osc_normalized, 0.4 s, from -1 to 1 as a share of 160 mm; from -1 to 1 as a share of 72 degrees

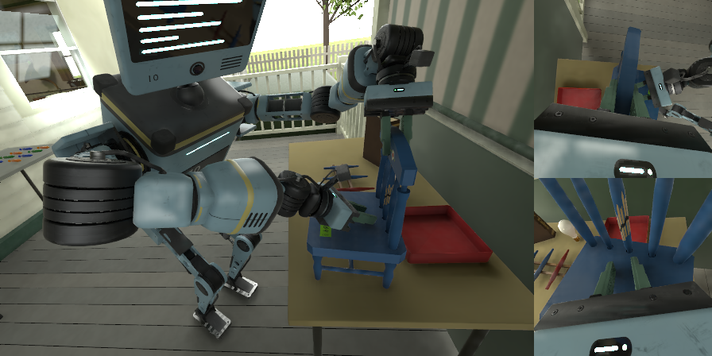R 632 29 142, 58 63 -52, 74 -67 1, 29. L 671 44 305, 20 -55 -81, -94 -34 0, 21. Base. Camera 723 -433 519, -53 68 -50, 82 55 -12

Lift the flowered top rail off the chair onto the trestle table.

[0.000, 0.000, 0.000, 0.000, 0.000, 0.000, 0.48, 0.004, -0.004, 0.083, 0.000, 0.000, 0.000, 0.99, 0.000, 0.000, 0.000]
